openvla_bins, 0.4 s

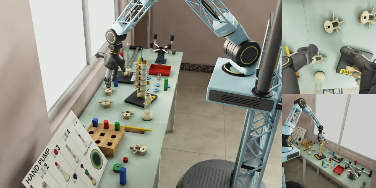R -166 -73 1750, -14 81 57, 29 -51 81, 49, tips 0 -37 176, 30 122 159, 0 35 178, -30 124 157. Camera 1815, 2 -86 -51

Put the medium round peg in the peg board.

113 83 190 130 126 137 83 128 128 128 128 128 128 128 128 128 128 128 128
